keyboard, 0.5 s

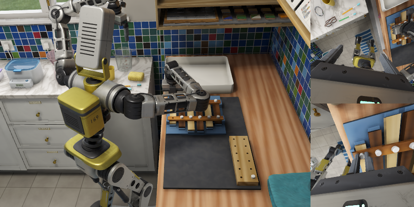R 38 1067 1443, 1 100 1, 100 0 -6, 15. L -228 705 1515, 0 100 0, 79 0 -62, 110. Base. Camera 1132, -3 60 80, 100 6 0

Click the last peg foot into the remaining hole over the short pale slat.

R> r2 z15
